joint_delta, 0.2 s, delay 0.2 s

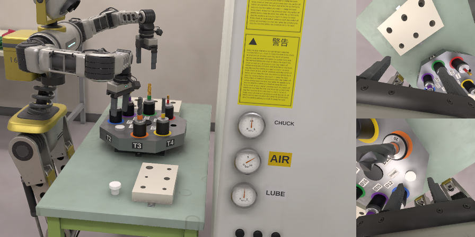R joints 94 30 -99 122 -86 79 -62, 308 -55 171, -8 5 -100, -44 -90 -1, 54. L joints 105 77 -91 122 -80 100 -91, 346 317 266, 0 0 -100, 68 -73 0, 110. Torso joints 467. Base. Camera 668 -1637 767, -8 93 -36, 99 10 5

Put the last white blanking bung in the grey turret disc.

R519687481547495521362500 L499500499501498498500500 T501 B500500500
